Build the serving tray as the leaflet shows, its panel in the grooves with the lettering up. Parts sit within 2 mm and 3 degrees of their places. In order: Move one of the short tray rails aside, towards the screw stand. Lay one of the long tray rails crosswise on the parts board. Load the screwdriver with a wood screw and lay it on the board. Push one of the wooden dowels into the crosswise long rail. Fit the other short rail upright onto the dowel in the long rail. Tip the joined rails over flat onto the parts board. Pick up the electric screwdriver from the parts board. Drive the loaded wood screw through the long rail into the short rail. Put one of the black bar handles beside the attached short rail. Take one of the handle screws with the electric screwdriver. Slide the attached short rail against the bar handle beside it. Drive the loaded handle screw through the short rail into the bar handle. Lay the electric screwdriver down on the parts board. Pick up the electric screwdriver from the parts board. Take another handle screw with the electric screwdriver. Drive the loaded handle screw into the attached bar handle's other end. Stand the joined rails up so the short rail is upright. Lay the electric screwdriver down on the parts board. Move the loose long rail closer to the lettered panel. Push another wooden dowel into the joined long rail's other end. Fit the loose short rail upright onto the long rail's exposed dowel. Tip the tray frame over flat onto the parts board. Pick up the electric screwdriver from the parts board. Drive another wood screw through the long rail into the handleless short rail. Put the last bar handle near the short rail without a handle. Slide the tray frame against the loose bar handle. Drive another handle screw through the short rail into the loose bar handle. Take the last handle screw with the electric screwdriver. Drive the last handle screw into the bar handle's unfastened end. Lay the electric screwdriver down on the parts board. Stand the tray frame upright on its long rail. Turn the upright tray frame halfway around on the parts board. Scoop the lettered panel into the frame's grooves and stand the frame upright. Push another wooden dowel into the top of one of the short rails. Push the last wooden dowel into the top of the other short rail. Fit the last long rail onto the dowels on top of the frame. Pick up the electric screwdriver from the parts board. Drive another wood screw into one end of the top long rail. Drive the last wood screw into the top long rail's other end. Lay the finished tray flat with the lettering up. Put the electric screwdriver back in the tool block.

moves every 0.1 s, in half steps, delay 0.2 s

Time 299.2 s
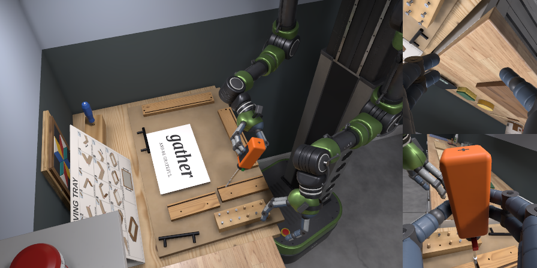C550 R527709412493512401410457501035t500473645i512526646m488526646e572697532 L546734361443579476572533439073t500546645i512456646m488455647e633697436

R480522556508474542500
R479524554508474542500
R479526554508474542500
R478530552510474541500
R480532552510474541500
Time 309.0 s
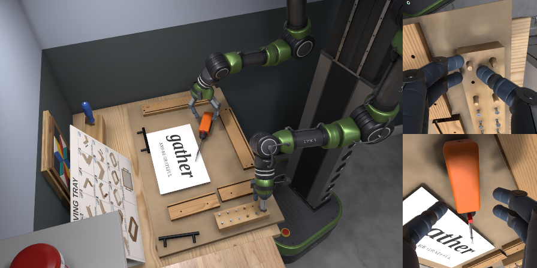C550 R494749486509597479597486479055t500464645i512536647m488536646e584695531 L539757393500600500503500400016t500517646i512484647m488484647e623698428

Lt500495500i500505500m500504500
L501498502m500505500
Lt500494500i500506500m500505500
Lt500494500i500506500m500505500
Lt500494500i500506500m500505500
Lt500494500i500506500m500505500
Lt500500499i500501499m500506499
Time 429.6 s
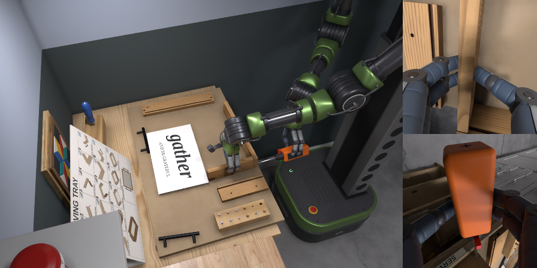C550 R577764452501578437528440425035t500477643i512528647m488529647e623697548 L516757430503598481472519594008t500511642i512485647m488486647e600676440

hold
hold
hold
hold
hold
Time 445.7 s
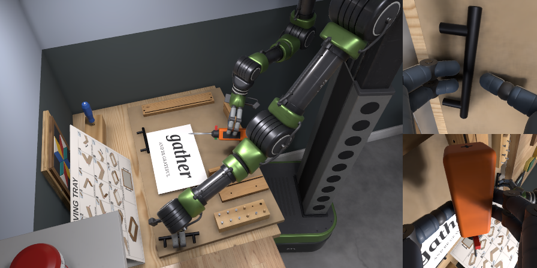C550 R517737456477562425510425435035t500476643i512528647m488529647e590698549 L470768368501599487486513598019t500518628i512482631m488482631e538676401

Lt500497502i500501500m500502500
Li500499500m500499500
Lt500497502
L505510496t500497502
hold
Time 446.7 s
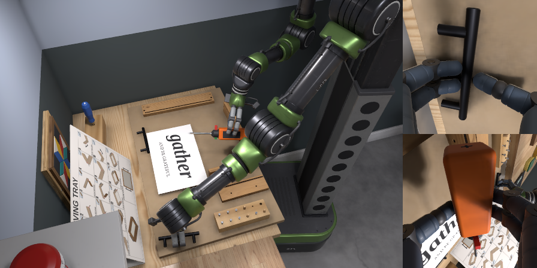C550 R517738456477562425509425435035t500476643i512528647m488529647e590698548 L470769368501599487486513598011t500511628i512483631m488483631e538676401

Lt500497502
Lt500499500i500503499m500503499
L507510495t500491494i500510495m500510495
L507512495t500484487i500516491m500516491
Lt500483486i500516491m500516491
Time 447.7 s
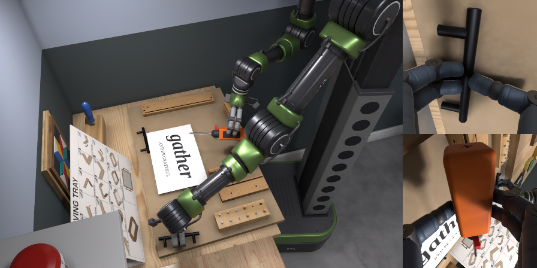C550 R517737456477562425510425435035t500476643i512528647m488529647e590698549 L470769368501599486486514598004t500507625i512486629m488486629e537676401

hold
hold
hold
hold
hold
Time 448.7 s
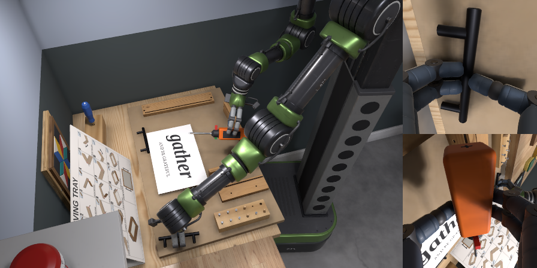C550 R517737456477562425510425435035t500476643i512528647m488529647e590698548 L470770368501599486486514598004t500507625i512486629m488486628e537675401

hold
L504498499
L506496498
L506490500
L506482500
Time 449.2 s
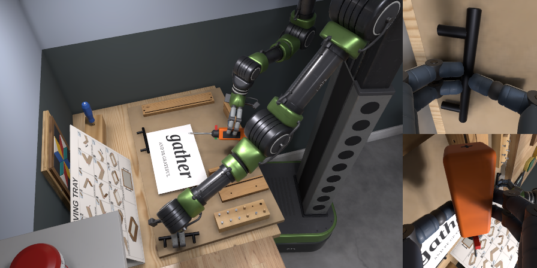C550 R517738455478562425509425435035t500476643i512528647m488529647e590698548 L470769368501599486486514598004t500507625i512486629m488486629e538676401

L507470502
L503458503i500516491m500515491
L504454505
L503456503
L503468501
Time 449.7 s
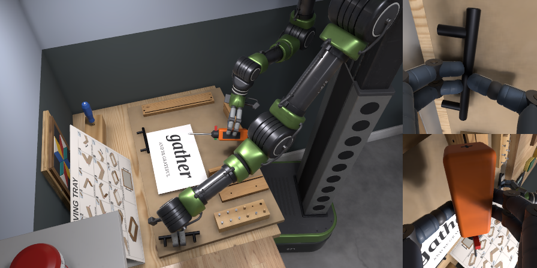C550 R517737455478562425510425435035t500476643i512528647m488529647e590698549 L471764368501599487486514598003t500506625i512486630m488486629e541679403

hold
hold
hold
Rt500535481i500468488m500469488
hold
L502496506498504501500
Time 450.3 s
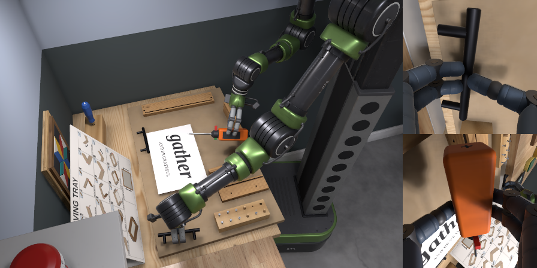C550 R517738455478562425509425435035t500476643i512528647m488529647e590698549 L471760368502599487486513598003t500506625i512486630m488486629e542680404

L505494507497512503500
L506492511494522508500
L511488513491530512500
L512486515488536515500
L512484517488540515500
L512484517486542515500
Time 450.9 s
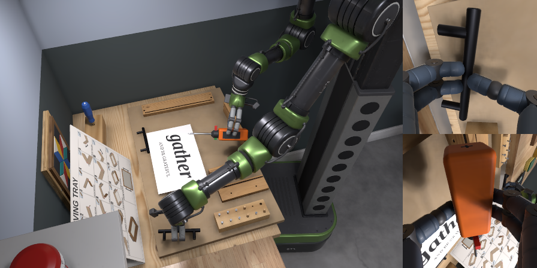C550 R517738455478562425509425435035t500476643i512528647m488529647e590698549 L471759369492598482503518598003t500506625i512486630m488486629e546684408

L515484518486544514500
L515484518486544514500
L515484518486544514500
L516484520486544514500
L516486522483544512500
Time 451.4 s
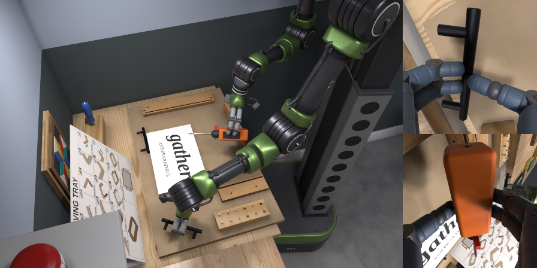C550 R517738455478562425509425435035t500476643i512528647m488529647e590698549 L473756372477595478527528592003t500506625i512486630m488486629e554689414

L518484521483544510500
L521484522483544510500
L521482522484546510500
L523484524484546508500
L524484525484546508500
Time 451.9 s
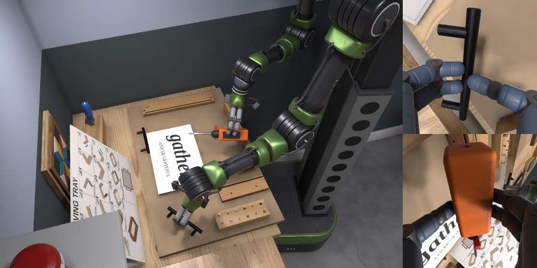C550 R517738455478562425509425435035t500476643i512528647m488529647e590698549 L477753377461589477554542573003t500506625i512486630m488486629e563693420

L526484527483544506500
L527484529483544506500
L530484530482544504500
L532484529484546503500
L532484531484546502500t500486490i500516490
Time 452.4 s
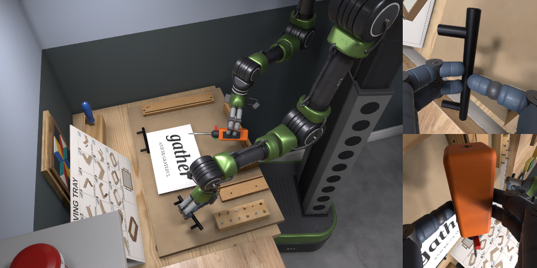C550 R517738455478562425509425435035t500476643i512528647m488529647e590698549 L481750382450585481571552547003t500506625i512486630m488486629e571696425

L535484532485546501500
L537486533485546499500
L540486535485546499500
L540488535486546496500
L542488534486546496500
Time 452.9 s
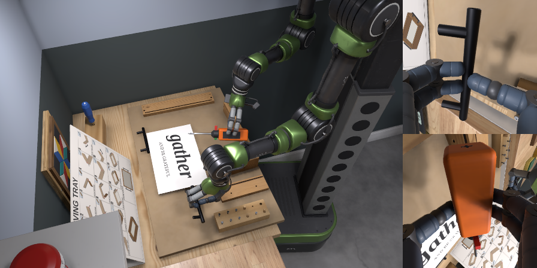C550 R517738455478562425509425435035t500476643i512528647m488529647e590698548 L487747388446583489581555518003t500506625i512487630m488486629e580698431

L542488534485546495500
L544492533487546494500
L544494535487546492500
L544494533488546490500
L544496533488546490500
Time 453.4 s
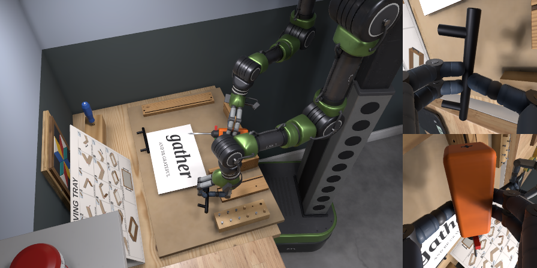C550 R517738455478562425509425435035t500476643i512528647m488529647e590698548 L496746395447585499584553485003t500506625i512487630m488486629e588698435

L543498531487546488500
L542500529487544488500
L544502529487544488500
L542504528488544485500
L544506527488544485500
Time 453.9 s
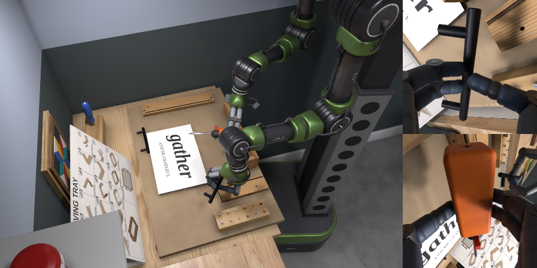C550 R517738455478562425509425435035t500476643i512528647m488529647e590698548 L505746401455589507578543454003t500506625i512487630m488486629e595698438

L541506526488544485500
L540508524490544483500
L540510524490544483500
L538512523491544482500
L538512523491544482500
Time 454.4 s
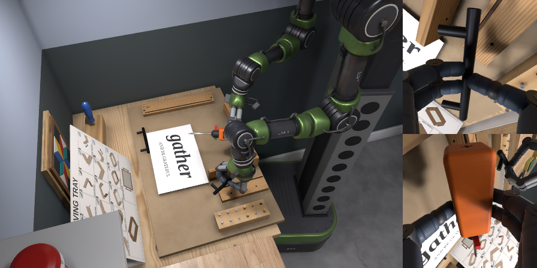C550 R517738455478562425509425435035t500476643i512528647m488529647e590698548 L513748407469594512564530429003t500506625i512487630m488486629e601697439

L537512521491544482500
L537514521493544479500
L536514519493542481500
L534514518495540480500
L529520515497532484500
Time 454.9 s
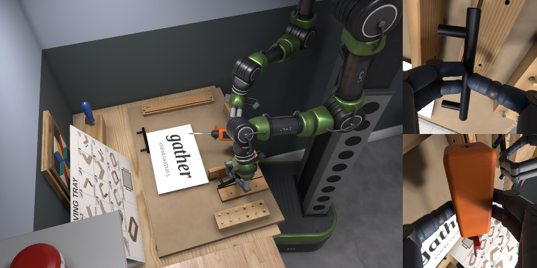C550 R517738455478562425509425435035t500476643i512528647m488529647e590698548 L521751411487598514541518411003t500506625i512487630m488486629e605697439

L520532510497522491500
L511534507
hold
L503508501500502500500
L503500501
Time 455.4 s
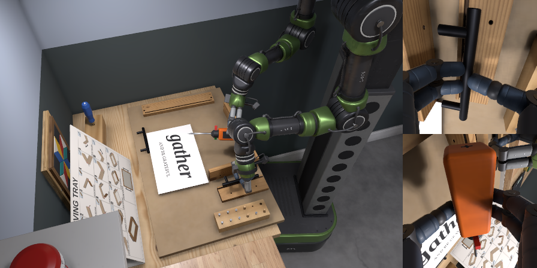C550 R517738455478562425509425435035t500476643i512528647m488529647e590698548 L524757413496599513528514405003t500506625i512487630m488486629e607696438

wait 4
L502498499
hold
hold
hold
L503510501
L503522501
L503528501500498500500
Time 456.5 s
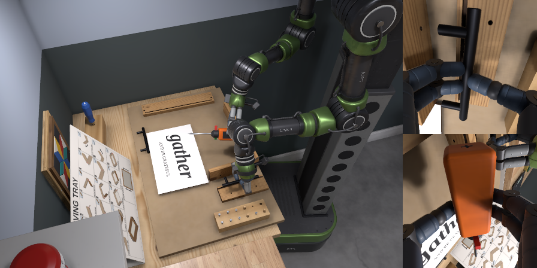C550 R517738455478562425509425435035t500476643i512528647m488529647e590698548 L524758412496599513528514405003t500506625i512487630m488486629e607696438

L503528501
L503524501
L503520501
hold
hold
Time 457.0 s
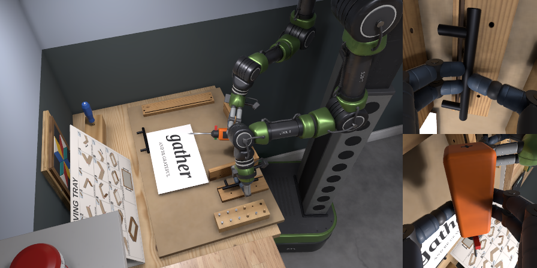C550 R517738455478562425509425435035t500476643i512528647m488529647e590698548 L525763413496599513529514405003t500506625i512487630m488486629e606696438

hold
hold
L503500501t500493496i500509495m500508496
Lt500500501i500501500m500501500
Lt500501500i500499500m500499500
Lt500503500i500497500m500497500
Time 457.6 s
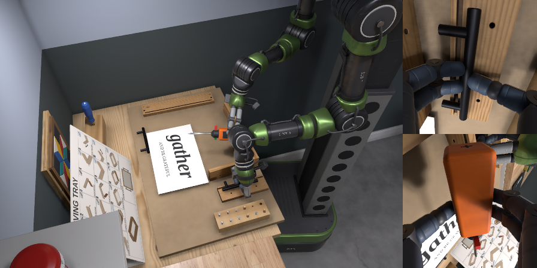C550 R517738455478562425509425435035t500476643i512528647m488529647e590698548 L525764413496599513529514405003t500507626i512487630m488486630e606696438

Lt500504500i500496500m500496500
Lt500511501i500492500m500492500
Lt500513502i500494500
Lt500510502m500497500
Lt500505502m500499501
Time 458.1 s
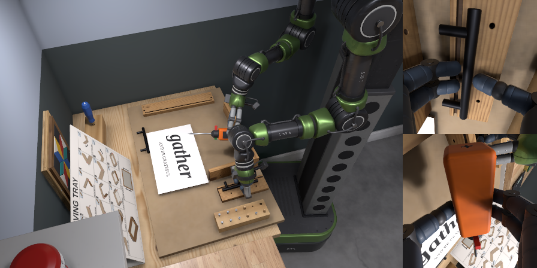C550 R517738455478562425509425435035t500476643i512528647m488529647e590698548 L525764413496599513529514405023t500519627i512479630m488479630e606696438

Lt500503502
Lt500503502
Lt500504502
L502500499t500504503
Lt500504503
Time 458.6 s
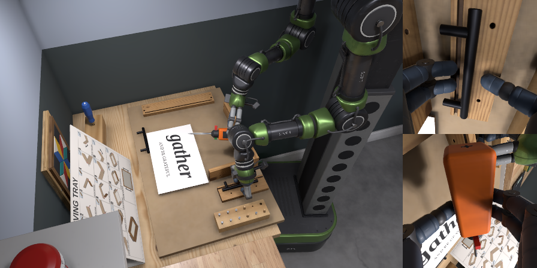C550 R517738456478562425509425435035t500476643i512528647m488529647e590698548 L525764413496599513529514405025t500521628i512478630m488478631e606696438

Lt500504503
Lt500505503
hold
Lt500505502
Lt500505502i500500501
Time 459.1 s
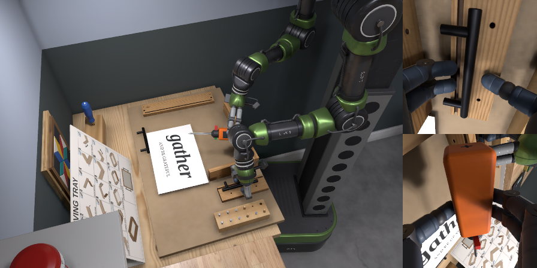C550 R517738456477562425509425435035t500476643i512528647m488529647e590698548 L525764413496599513529513405026t500521629i512478630m488478631e606696438

hold
Lt500505502
Lt500506502
hold
hold
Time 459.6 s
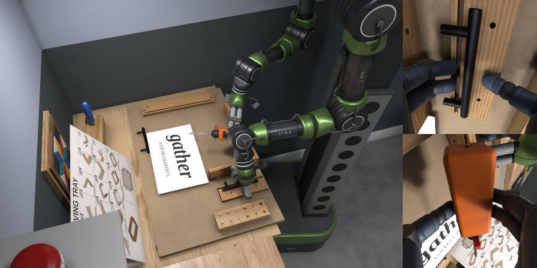C550 R517738456478562425509425435035t500476643i512528647m488529647e590698548 L524764413496599513529513405027t500522629i512478631m488478631e606696438

hold
hold
hold
hold
Lt500506503
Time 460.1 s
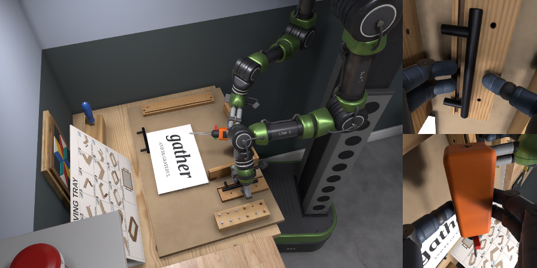C550 R517738456477562425509425435035t500476643i512528647m488529647e590698548 L524764413496599513529513405027t500522629i512478631m488478631e606696438

hold
hold
hold
hold
hold
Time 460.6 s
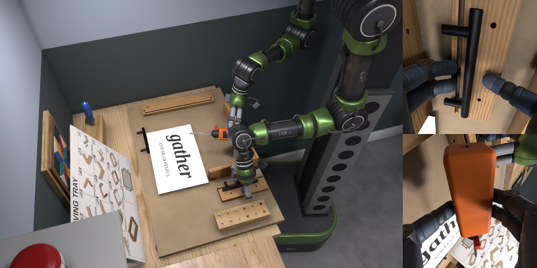C550 R517738456478562425509425435035t500476643i512528647m488529647e590698548 L524764413496599513529513405027t500523629i512478631m488478631e606696438

R501494491497502492500 L502486499
R500488481495506485500 L502468499
R496482465491510476500 L504444499
R495476457489512468500 L510432499499500503500t500497499
R494474449487514462500 L539438497491502510500t500495498
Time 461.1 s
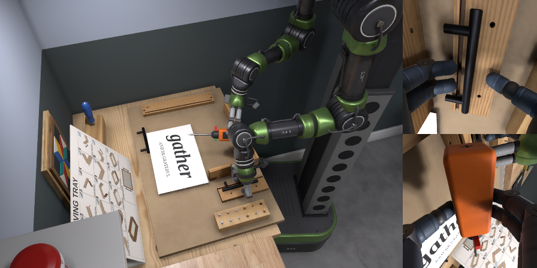C550 R516736453480562424503423437035t500476643i512528647m488529647e588698546 L525760412496599513529514405033t500528632i512478631m488478631e606696438

R494472447484516461500 L573454495481502517500
R495472444483518459500t500535480m500469489 L596468495475504524500
R497472444483518459500 L601474498475504526500t500499499
R494472443485518459500 L589476517488504521500
R492474441485518459500 L573478538502504512500
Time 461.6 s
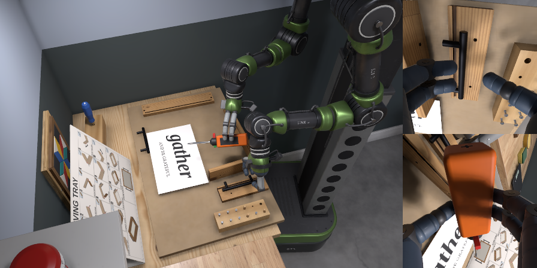C550 R515731441487558420473420446035t500477643i512529647m488529647e578697537 L537750411485599501526505404028t500523630i512478631m488478631e626690441

R489474440483518459500 L553484547512504504500
R491474439483518459500 L538490542515504499500
R492474441483518459500 L523494528
R494474441483518459500
R494474441481518460500 L506498506
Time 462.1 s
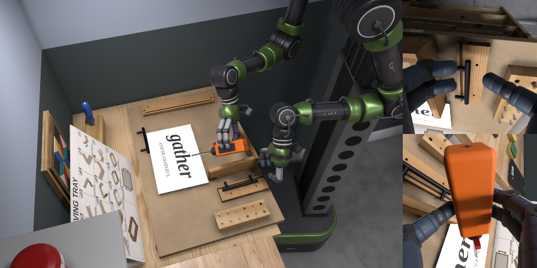C550 R513726427493551414442428462035t500477643i512529647m488529647e570695529 L548747419480598506523511403027t500523629i512478631m488478631e641682439

R495474438481518460500
R495474438481518460500
R497474437481518460500
R497474437481518460500
R499474437480518461500
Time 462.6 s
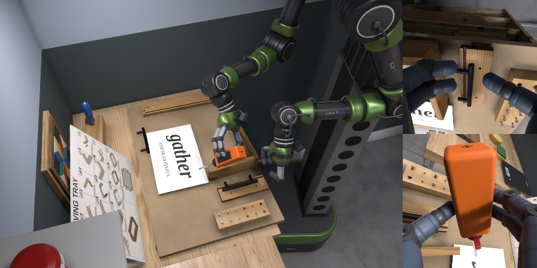C550 R512721415495543410421443477035t500477643i512529647m488529647e563692522 L549747419480598507523511403027t500523629i512478631m488478631e641682439

R499474437480516461500
R499472439479516459500
R501472438481516458500
R501472438481516458500
R503472437480516461500
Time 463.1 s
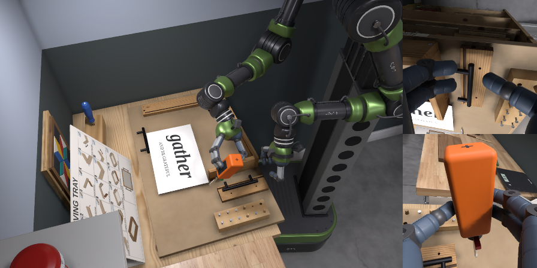C550 R511716401495532405406467494035t500477642i512529647m488529647e558688515 L549747419480598507523511403027t500523629i512478631m488478631e641682439

R502474440480514461500
R504480446481514464500
R505492454484512467500
R504510471488508479500
R504526486
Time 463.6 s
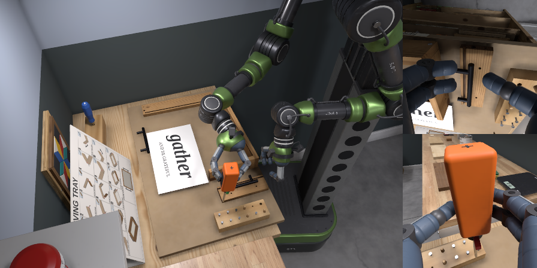C550 R511712388492520402400496508035t500477642i512529647m488529647e555684508 L549747419480598507523511403027t500523629i512478631m488478631e641682439

R503524497
hold
hold
hold
hold
